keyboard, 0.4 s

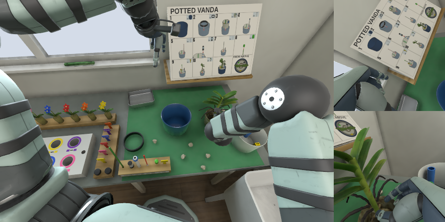R 256 531 399, -22 52 83, 98 13 17, 10, tips 13 23 104, 13 55 105, 5 37 62, -8 34 56. L -25 242 434, 0 100 0, -25 0 -97, 61, tips 13 11 103, 13 -89 104, 5 -37 62, -8 -34 55. Base. Head 15 51. Camera 1445, 0 78 62, 100 0 0

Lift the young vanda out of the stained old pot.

R> a6 f13 w19
